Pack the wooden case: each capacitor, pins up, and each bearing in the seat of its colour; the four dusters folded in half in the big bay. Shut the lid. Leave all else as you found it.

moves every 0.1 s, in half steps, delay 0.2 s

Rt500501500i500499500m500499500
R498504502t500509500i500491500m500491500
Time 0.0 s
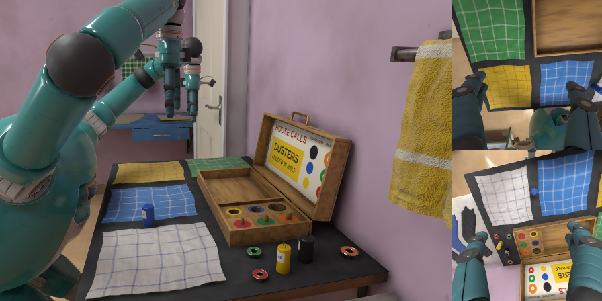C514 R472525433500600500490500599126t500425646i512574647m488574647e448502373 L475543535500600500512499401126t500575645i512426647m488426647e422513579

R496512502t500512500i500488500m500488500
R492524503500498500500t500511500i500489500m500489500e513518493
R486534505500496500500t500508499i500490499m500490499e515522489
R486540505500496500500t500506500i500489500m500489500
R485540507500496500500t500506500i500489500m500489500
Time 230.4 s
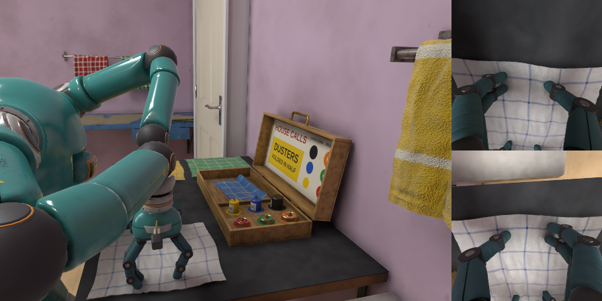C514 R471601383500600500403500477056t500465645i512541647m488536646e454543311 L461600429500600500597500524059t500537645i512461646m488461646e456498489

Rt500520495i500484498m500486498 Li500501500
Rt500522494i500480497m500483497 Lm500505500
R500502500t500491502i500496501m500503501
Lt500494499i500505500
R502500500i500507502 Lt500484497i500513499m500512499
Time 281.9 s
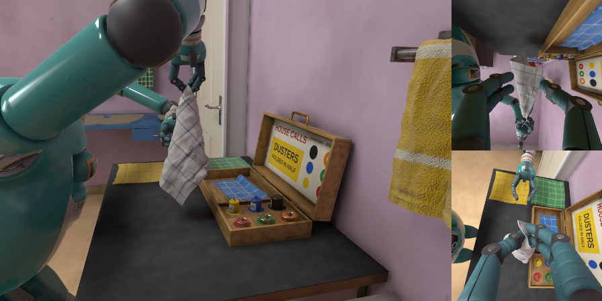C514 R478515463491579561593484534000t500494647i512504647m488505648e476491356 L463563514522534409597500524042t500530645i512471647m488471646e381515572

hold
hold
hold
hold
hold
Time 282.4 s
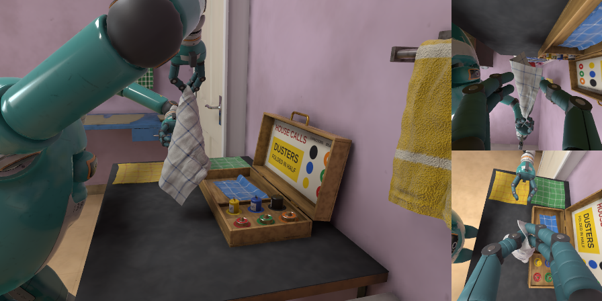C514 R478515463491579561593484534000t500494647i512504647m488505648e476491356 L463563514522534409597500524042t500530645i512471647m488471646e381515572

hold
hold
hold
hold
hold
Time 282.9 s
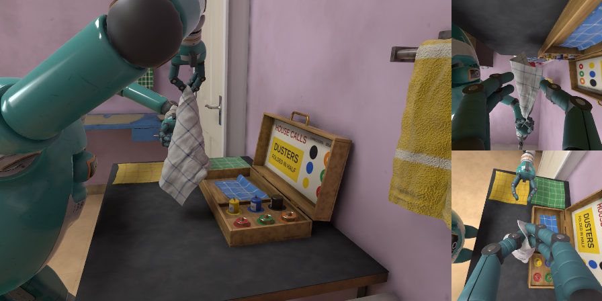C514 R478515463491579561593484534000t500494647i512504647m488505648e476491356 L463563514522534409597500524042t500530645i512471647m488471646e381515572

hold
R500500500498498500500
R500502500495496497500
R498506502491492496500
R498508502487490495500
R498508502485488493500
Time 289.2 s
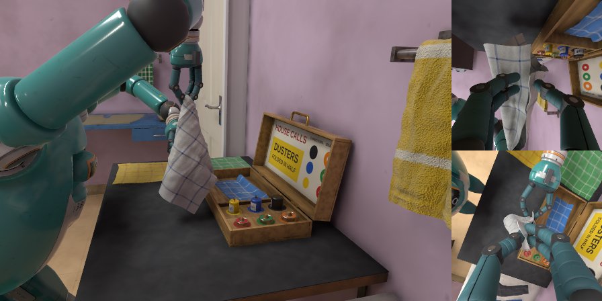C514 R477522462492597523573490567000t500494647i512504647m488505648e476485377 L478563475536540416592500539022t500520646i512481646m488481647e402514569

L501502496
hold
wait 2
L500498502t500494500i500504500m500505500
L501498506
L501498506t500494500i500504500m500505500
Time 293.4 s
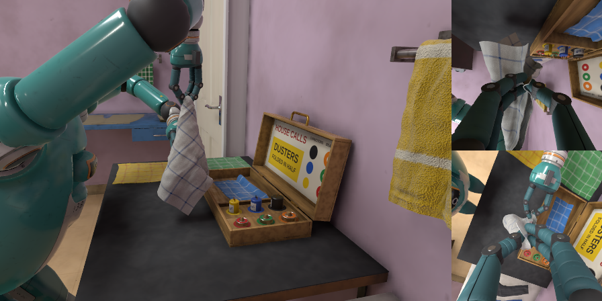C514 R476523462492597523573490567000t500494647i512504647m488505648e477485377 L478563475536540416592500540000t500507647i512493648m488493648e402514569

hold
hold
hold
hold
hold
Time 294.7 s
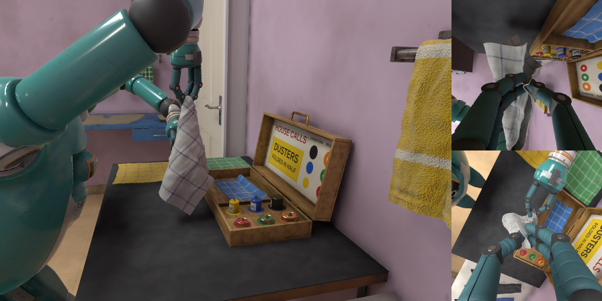C514 R477523462494597522562487577000t500494647i512504647m488505648e477485378 L477561478536545418592498540000t500507647i512493648m488493648e400512569

R502502500498472489500 L496490518512502502500
R502502500498472487500 L495488515510500500500
R500502500498472487500 L495488515510500500500
R500502500498472489500e498498502 L494490517510502502500
R500502498498472489500 L496490518510502502500e488486498
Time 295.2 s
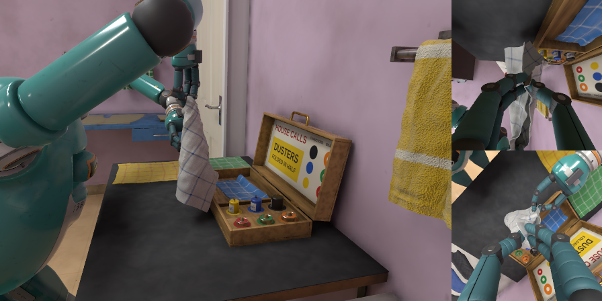C514 R477523462499598519538483591000t500494647i512504647m488505648e478486379 L476559482535553423592495539000t500507647i512493648m488493648e396508569

R500502498498472489500 L496490518510500500500
R500500500498472489500 L497488516510500500500
R500502500498472489500 L495490515512502502500
R500504500498472489500 L494490517512502500500
R502504498498472489500 L496490518510500500500
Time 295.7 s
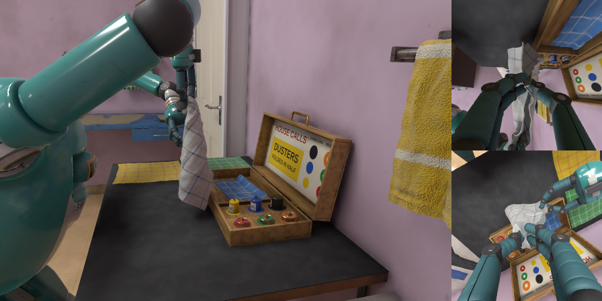C514 R477524462504598518511482598000t500494647i512504647m488505648e478486380 L475556487533561428593493537000t500507647i512493648m488493648e393505568

R500502498498472489500 L497488516510500502500
R500500500498472489500 L497488516510500502500
R502502500498472489500 L494490517510500500500
R500502500500472488500e499498494 L494490517510502500500
R500502500500472488500 L494490517510502500500
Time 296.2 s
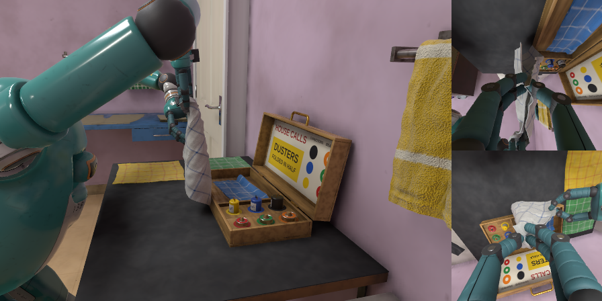C514 R478525462509598518483484597000t500494647i512504647m488505648e479488380 L474553492533568435593490536000t500507647i512493648m488493648e390504568

R500502498498472489500 L497490516512500500500
R502504498498472489500 L497490516512500502500
R502502500498472489500 L497488516510502502500
R502502500496472491500 L497488514512500500500
R500502500494472491500 L498486512514500501500
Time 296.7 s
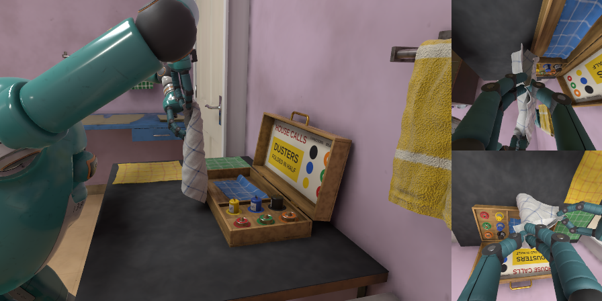C514 R478525462515597520456488589000t500494647i512504647m488505648e479489379 L472550497532574441593487534000t500507647i512493648m488493648e389503568

R500504500491472492500 L496486509514500501500
R502504500489472492500 L498486510516498499500
R504504501489474492500e498496510 L498484510516498499500
R504504501491474492500 L498482508516500501500
R502504502491472492500 L498484508516500501500e511494496
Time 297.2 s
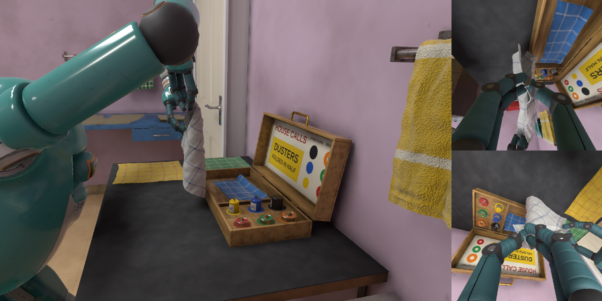C514 R479526462517597516434499575000t500494647i512504647m488505648e479489381 L472546500532582453593482533000t500507647i512493648m488493648e389501567

R502504502489472492500 L500486510516498499500e509498498
R502502500489472492500 L500486510516498499500e509496498
R502502500491472492500 L498484508516500499500
R504504501491472492500 L498484508516498501500
R504504501489474492500 L498484508516498501500
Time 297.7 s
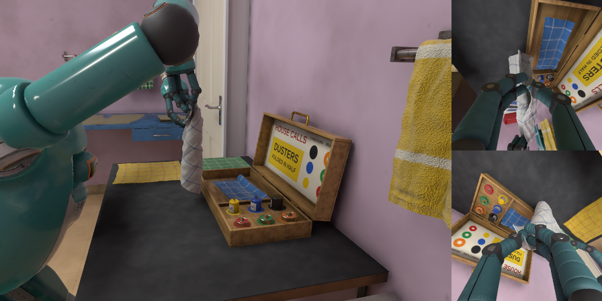C514 R479527462521597513417510554000t500494647i512504647m488505648e480490384 L471542503533588466592477531000t500506647i512493648m488493648e392499566

R502504500489474494500 L498484510516500499500
R502504502491472492500 L498484510516500499500
R502504502491472492500 L500484508516498499500e513492495
R502506500489472492500 L500484508516498501500e517496495
R504506501489472492500 L498484510516498501500
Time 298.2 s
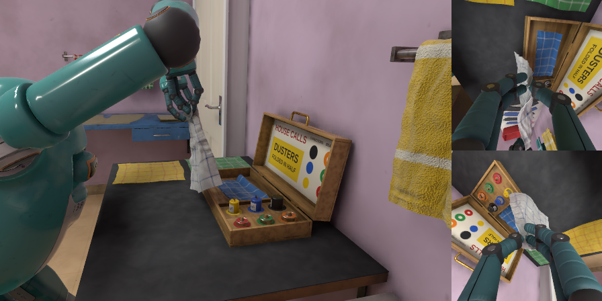C514 R480528462525596510407521530000t500494647i512504647m488505648e480491386 L471538506533592481592473528000t500506647i512493648m488493648e395496564

R504504501491474492500e498496502 L498484508516498499500
R502502500491474492500 L498484508516500499500
R502502500491472492500 L498486508516500501500e516492493
R502504502489472494500 L498484510516498499500e518496493
R502504500489474494500 L500484510516498499500e514492493
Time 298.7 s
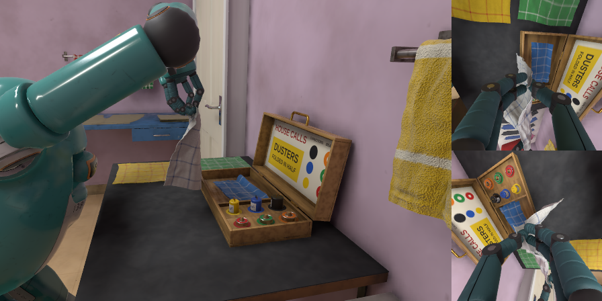C514 R481529463530595508404529502000t500494647i512504647m488505648e480491387 L470534508533594495592469525000t500506647i512493648m488493648e399494562

R502504500491476492500 L498486508514498501500
R502504500495480493500 L499490506512498500500
R502502500496484497500 L499492504508500500500
R500502500496490497500 L500496502506500499500
L500498502
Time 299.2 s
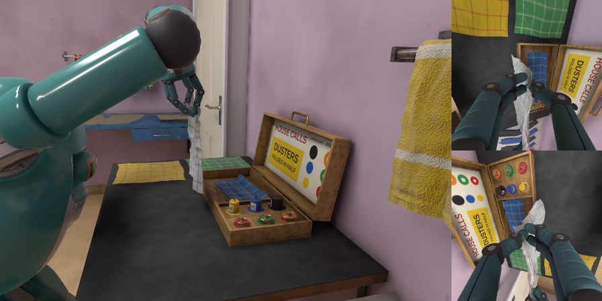C514 R481530463533594508408534481000t500494647i512504647m488505648e480491388 L470530511533594507591466522000t500506647i512493648m488493648e401491560

R500500500
R500500500500500500500
hold
R500500500
hold
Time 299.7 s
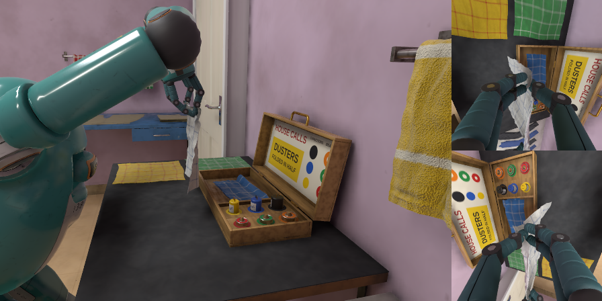C514 R481530463534594508409535479000t500494647i512504647m488505648e480491388 L470530511533594508591466522000t500506647i512493648m488493648e402491560

hold
hold
hold
hold
hold
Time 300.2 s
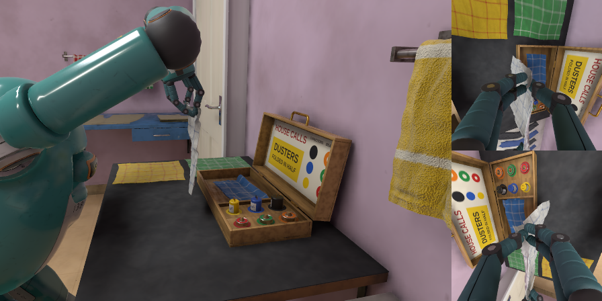C514 R481530463534594508409535479000t500494647i512504647m488505648e480491388 L470530511533594508591466522000t500506647i512493648m488493648e402491560

hold
hold
hold
hold
hold
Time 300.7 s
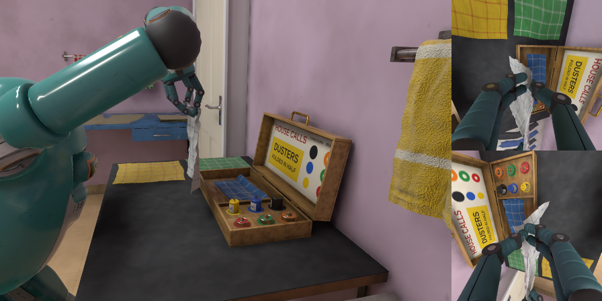C514 R481530463534594508409535479000t500494647i512504647m488505648e480491388 L470530511533594508591466522000t500506647i512493648m488493648e402491560

hold
hold
hold
hold
hold
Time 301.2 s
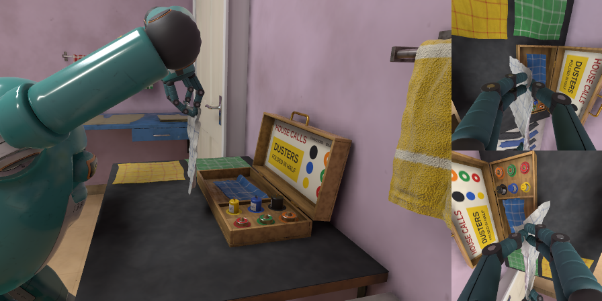C514 R481530463534594508409535479000t500494647i512504647m488505648e480491388 L470530511533594508591466522000t500506647i512493648m488493648e402491560

hold
hold
hold
hold
hold
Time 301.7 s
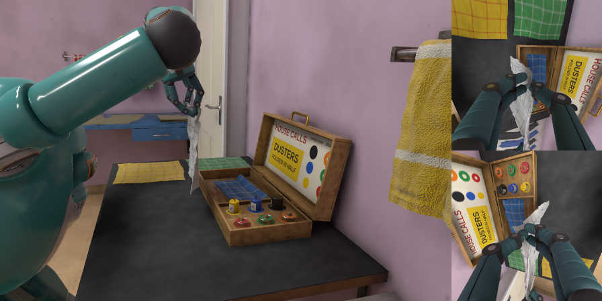C514 R481530463534594508409535479000t500494647i512504647m488505648e480491388 L470530511533594508591466522000t500506647i512493648m488493648e402491560

hold
hold
hold
hold
R508502502 L507502504
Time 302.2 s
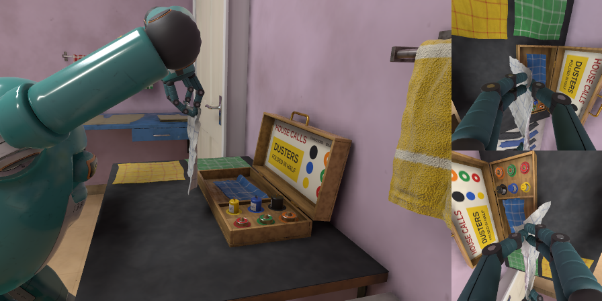C514 R481530463534594508409535479000t500494647i512504647m488505648e480491388 L470530511533594508591466522000t500506647i512493648m488493648e402491560

R515506505 L515504505
R525510509 L523506507
R531514510 L529508510
R533514511 L532508513
R534514511 L532510513
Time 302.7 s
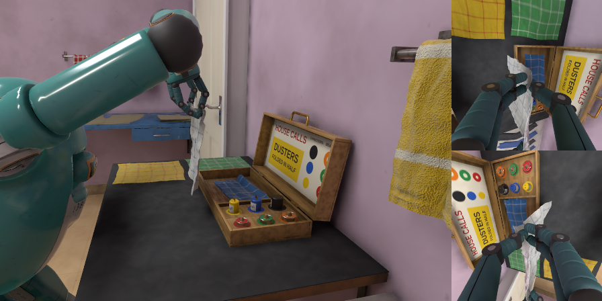C514 R486532464534594508409535479000t500494647i512504647m488505648e481493389 L475531512533594508591466522000t500506647i512493648m488493648e404492560

R534514511 L533510511
R534516511 L533508511
R534516511 L533510511
R534516511e503508505 L531512510
R531518510e503508507 L529514510
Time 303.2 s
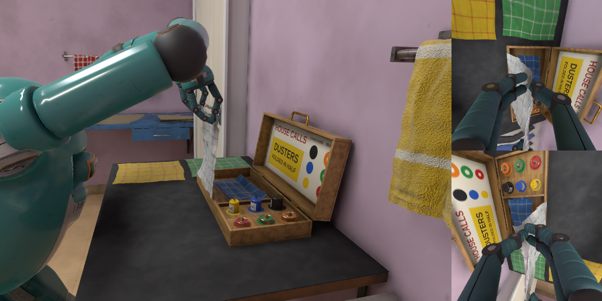C514 R496536467534594508409534479000t500494647i512504647m488505648e483497390 L483534516533594508591466522000t500506647i512493648m488493648e409493559

R529520508e504510503 L529518510
R529522508 L529522508500500500500e513502495
R529524508 L529524506
R529526508 L529524506
R529526506 L527526508
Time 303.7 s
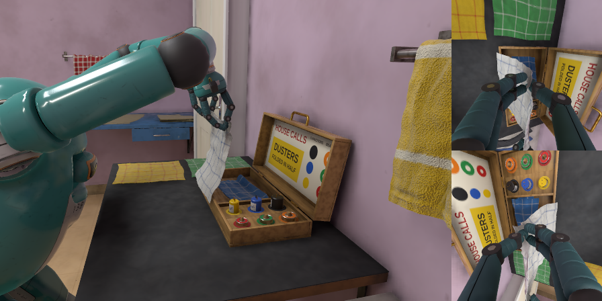C514 R504542470534594508409534479000t500494647i512504647m488505648e484500392 L492539518533594508591466522000t500506647i512493648m488493648e413494557

R527526506500500498500 L527526508500500498500
R527526508 L527526506
R527526508500500498500 L527526506500500498500
R527526506 L527526508
R527526506502500498500 L525526507500500498500
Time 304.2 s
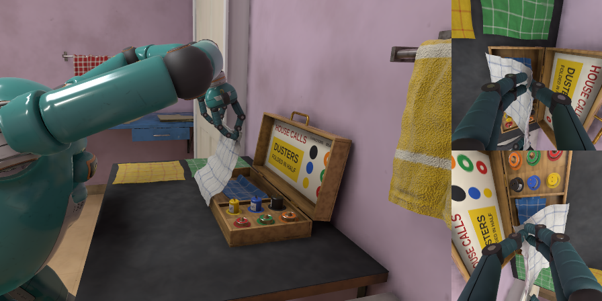C514 R512549472534594508409535479000t500494647i512504647m488505648e485505394 L499546520534594508591465522000t500506647i512493648m488493648e418496556

R527526508503500496500 L527526506501500496500
R527526508 L527528506
R527526506 L527526508
R527526506500500498500 L527526508500500498500
R529526508 L527526506
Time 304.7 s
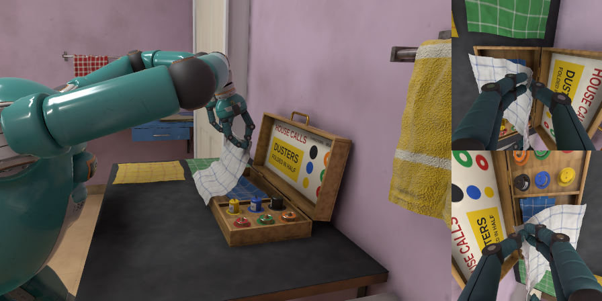C514 R519557473536593509409537479000t500494647i512504647m488505648e487510395 L507553522535593509591464522000t500506647i512493648m488493648e422499555

R529526508501500496500 L527526506501500496500e516506493
R529524508 L529524506e516504491
R527524506501498496500 L527524508
R527526506 L527526508500500498500
R529524508501500496500 L529524506501500496500
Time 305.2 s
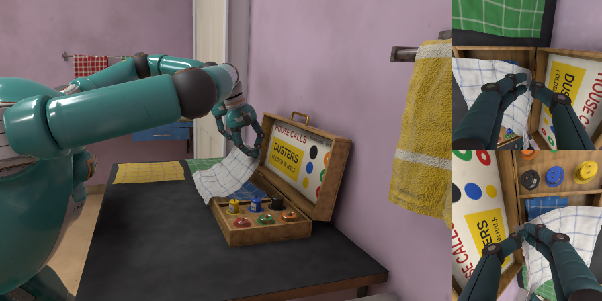C514 R527564475538592509410539479000t500494647i512504647m488505648e487514398 L514560524537592509590462522000t500506647i512493648m488493648e427502553

R529524508 L529526508501500496500
R529526508500500498500 L529526508501500496500
R529524506500500498500 L527524506
R525522505501500496500 L525522505500500498500
R520518504 L522518504
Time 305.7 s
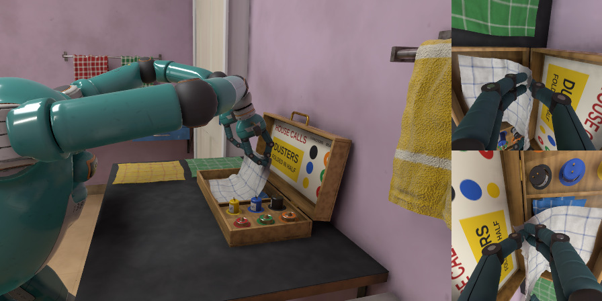C514 R535571477540591509411541479000t500494647i512504647m488505648e487519401 L522567525539591510589459522000t500506647i512493648m488493648e432506551

R513512505 L513512505500500498500
R509508504 L510508502
R506504501500500498500 L506504501500500498500
hold
hold
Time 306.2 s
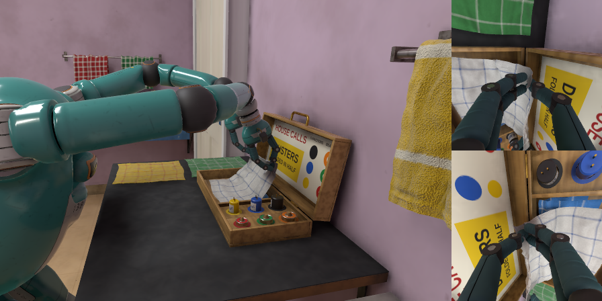C514 R539574478541591509412542479000t500494647i512504647m488505648e487522403 L526570526541591510588458521000t500506647i512493648m488493648e435508550

hold
R494502499500500502500e500494500 L494502499
R486506497e501494494 L486506497500500502500
R478508496500500502500 L478510498
R471512494499500504500 L472514496499500504500
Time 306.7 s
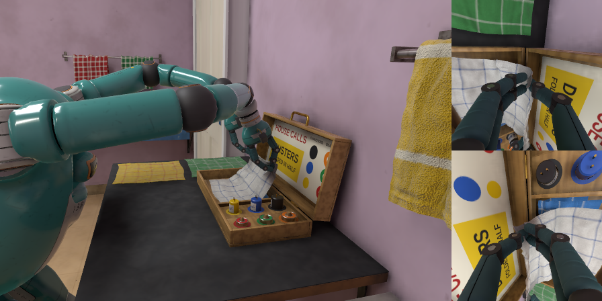C514 R538574478541591509412542479000t500494647i512504647m488505648e487521403 L525571526540591510588458521000t500506647i512493648m488493648e434508550

R469512494499500504500 L470516496
R471510494499500504500 L471516494499500504500
R471512494499500504500 L471516494499500504500
R471514494499500504500 L470516496499500504500
R471516494499500506500 L470518496499500504500
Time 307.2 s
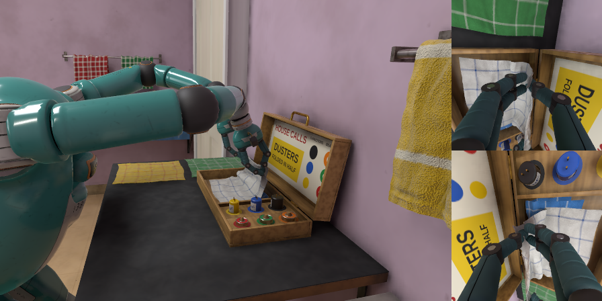C514 R529577476538592509411539479000t500494647i512504647m488505648e488521399 L517575525538592510590461522000t500506647i512493648m488493648e430508554

R473518494499500506500 L473520494497500505500
R475520493499500506500 L475520495496500507500
R475520495498500508500 L475520495498500508500e496496501
R475520495498500508500 L475522495499500506500
R475522495498500508500 L476520497499500506500
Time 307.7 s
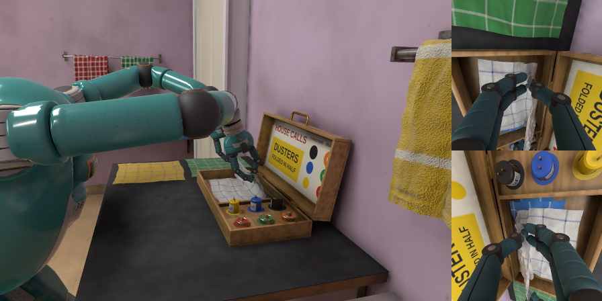C514 R522582475533594508409534479000t500494647i512504647m488505648e489524397 L510581523533594508591466522000t500506647i512493648m488493648e428509556

R476522495499500506500e501502496 L476522497498500508500
R478524496497500505500 L476524497498500508500
R480524496496500507500 L478524498498500508500
R478528496498500510500 L478526498498500510500
R480526496498500510500 L480528496498500510500
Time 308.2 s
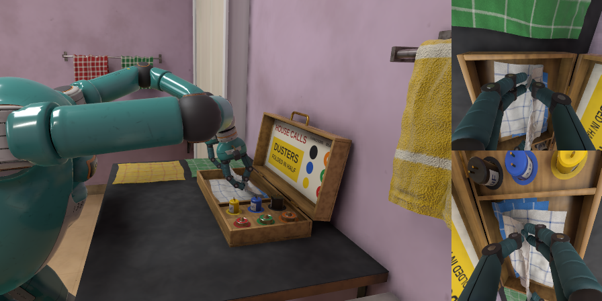C514 R515589473527596506407528478000t500494647i512504647m488505648e489526396 L503587522527596507593472523000t500506647i512493648m488493648e427510557

R482526496498500510500 L482528496498500510500
R484526497498500510500 L484524499498500510500
R488520498498500508500 L488520500498500508500
R492514498499500506500 L490514498499500506500
R494510499499500504500 L494510499
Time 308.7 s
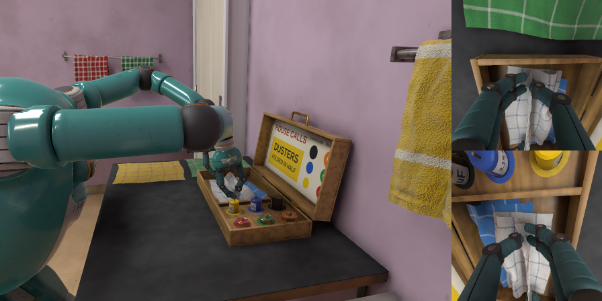C514 R511595472519598504404519478000t500494647i512504647m488505648e489530396 L498594522518598505595481523000t500506647i512493648m488493648e428512557

L498504500500500502500
hold
R500500498 L500500500
hold
R500500500
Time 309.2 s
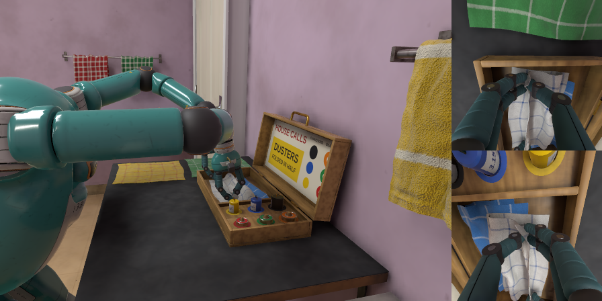C514 R510597472517598504404518478000t500494647i512504647m488505648e489531396 L497595521516599504596483523000t500506647i512493648m488493648e428513557

hold
R500498500t500507497i500496498m500493497 L500498500t500491496i500506497m500507497
R498494500t500498498i500504499m500502498 L498494500t500501498i500498499m500499498
R496490499t500487499i500515500m500513499 L498492500t500513498i500488499m500488498
R496488499t500482499i500518500m500517499 L498492500t500517499i500485500m500484499
R496490499i500516500m500516500 L498492500t500516500i500486500m500485500
R496490499i500509500m500509500 L496490499t500508500i500492500m500492500
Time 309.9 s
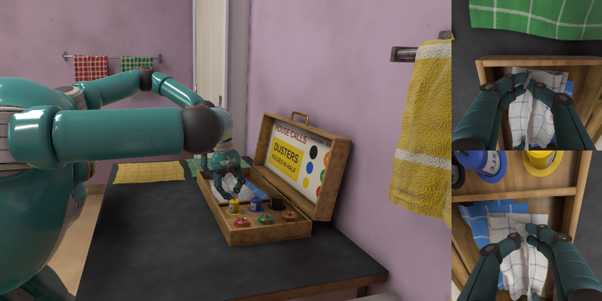C514 R509595472517598504404518478007t500487646i512511647m488511647e489530396 L497594521516599505596483523008t500512646i512487647m488488646e428512557

R496490499 L496490497
R496490499i500501500m500501500 L496490497i500499500
R496490499 L498490500
R498488500 L498490500
R498488500 L496492497
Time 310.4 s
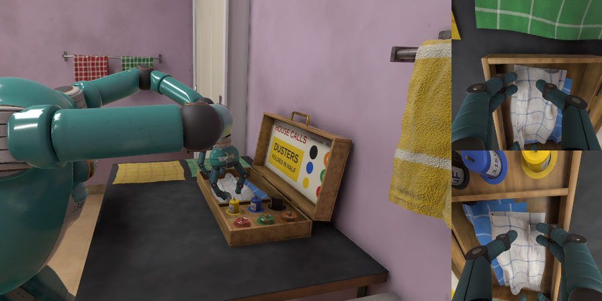C514 R508592472517598504404518478030t500476645i512523647m488523647e489528396 L496591521517599505596483523030t500524646i512477647m488477646e427511557

R496490499 L496492497
R496490499 L498490500
R496490499 L498490500
R496492499 L498492498
hold
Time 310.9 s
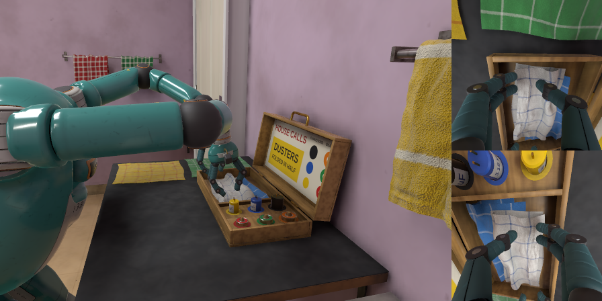C514 R507589472517598504404518478030t500476645i512523647m488523647e489527395 L496589521517599504596483523030t500524646i512477647m488477646e426510557

hold
L500500500
hold
R498496498t500505500i500494500m500495500 L496496499t500495500i500506500m500505500
R491488496500500502500 L491488496
R479476492499500504500t500505500i500494500m500495500 L480478490498500502500t500495500i500506500m500505500
R468466487499498504500t500505500i500496500m500495500 L468470485497500504500t500496500i500505500m500505500
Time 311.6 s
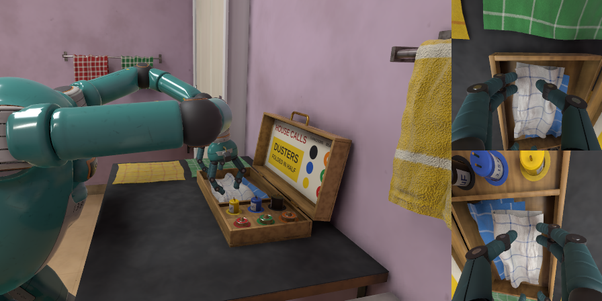C514 R507588471517598504404517478026t500478645i512521647m488521647e489526395 L495587520516599505596483523026t500522646i512479647m488479647e425510558

R460464486499498506500t500505499i500496499m500496499e500476490 L461468482499500506500t500495498i500504498m500503499
R455472483497500505500t500502500i500498500m500497500e500478490 L455474479499500506500t500498500i500502500m500502500
R451486480497500505500t500504499i500496499m500496499e501486486 L449486479499500506500t500496499i500503499m500502499e478482506
R445496479499500506500t500500501i500500501m500499500 L446496477499500506500t500500501i500500501m500501501
R445498479499500506500i500501500 L446498477499500506500
